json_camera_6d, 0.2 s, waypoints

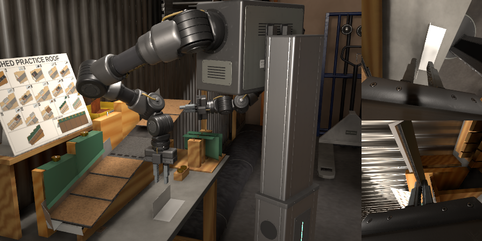R 6 -55 1795, -100 8 4, 9 90 42, 6. L -71 218 1372, 1 97 24, 95 7 -32, 26. Base. Camera 652, -1 -97 -24
{"right": {"position": [0.006, -0.055, 1.795], "rotation": [0.002, -0.423, 0.906, 0.091, 0.902, 0.422], "gripper": 0.006}, "left": {"position": [-0.071, 0.218, 1.372], "rotation": [0.324, -0.230, 0.918, 0.946, 0.068, -0.317], "gripper": 0.026}, "base": [0.000, 0.000, 0.000]}

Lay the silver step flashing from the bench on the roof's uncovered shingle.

{"right": {"position": [0.007, -0.056, 1.795], "rotation": [0.004, -0.426, 0.905, 0.077, 0.902, 0.424], "gripper": 0.000}, "left": {"position": [-0.070, 0.241, 1.378], "rotation": [0.323, -0.228, 0.918, 0.946, 0.072, -0.315], "gripper": 0.026}, "base": [0.000, 0.000, 0.000]}
